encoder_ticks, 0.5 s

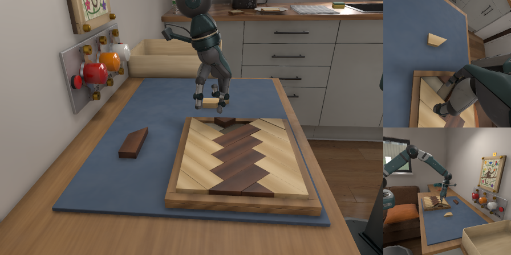R joints 19 41 86 69 134, 558 -160 90, 31 35 -89, -86 -31 -42, 35, tips 15 12 125, 15 81 126, 7 44 74. Torso joints 578. Base. Camera 773 446 382, -24 -85 -48, -96 28 -2
2267,2519,3028,2835,3575,35,15,12,125,15,81,126,7,44,74,578,0,0,2048

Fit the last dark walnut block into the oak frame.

2272,2510,3022,2671,3172,35,15,11,125,15,81,126,7,44,73,578,0,0,2048
